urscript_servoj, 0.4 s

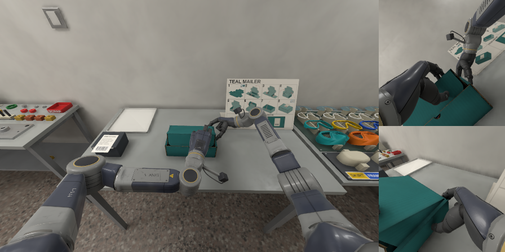R joints 28 65 -43 42 87 -72 -10, 662 -154 52, -23 63 -74, 94 34 0, 70, tips 15 4 125, 24 90 126, 7 89 125, -10 40 66, -22 39 59. L joints 12 69 -100 100 -25 -74 88, 550 -91 122, 79 -16 -60, -54 28 -79, 40, tips 14 -21 124, 24 -78 125, 6 -75 125, -10 -41 60, -21 -40 55. Torso joints 416. Base. Head -2 38. Camera 120 -4 539, 78 -3 -62, -4 -100 0
servoj([0.4836, 1.1265, -0.7537, 0.7388, 1.5119, -1.2603, -0.1785]) # right
rq_move(68) # right
set_thumb([0.015, 0.004, 0.125]) # right
set_index([0.024, 0.090, 0.126]) # right
set_middle([0.007, 0.089, 0.125]) # right
set_ring([-0.010, 0.040, 0.066]) # right
set_little([-0.022, 0.039, 0.059]) # right
servoj([0.2089, 1.1966, -1.7459, 1.7417, -0.4328, -1.2891, 1.5403]) # left
rq_move(149) # left
set_thumb([0.014, -0.021, 0.124]) # left
set_index([0.024, -0.078, 0.125]) # left
set_middle([0.006, -0.075, 0.125]) # left
set_ring([-0.010, -0.041, 0.060]) # left
set_little([-0.021, -0.040, 0.055]) # left
set_torso([0.416])
set_base([0.000, 0.000, 0.0000])
set_head([-0.0393, 0.6718])

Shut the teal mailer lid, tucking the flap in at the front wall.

servoj([0.4832, 1.1269, -0.7536, 0.7385, 1.5123, -1.2613, -0.1790]) # right
rq_move(69) # right
set_thumb([0.015, 0.005, 0.125]) # right
set_index([0.024, 0.089, 0.126]) # right
set_little([-0.021, 0.039, 0.060]) # right
servoj([0.2088, 1.1782, -1.7639, 1.7330, -0.4748, -1.2923, 1.5626]) # left
rq_move(145) # left
set_thumb([0.015, -0.020, 0.125]) # left
set_index([0.024, -0.077, 0.125]) # left
set_middle([0.007, -0.075, 0.126]) # left
set_ring([-0.010, -0.040, 0.064]) # left
set_little([-0.021, -0.039, 0.058]) # left
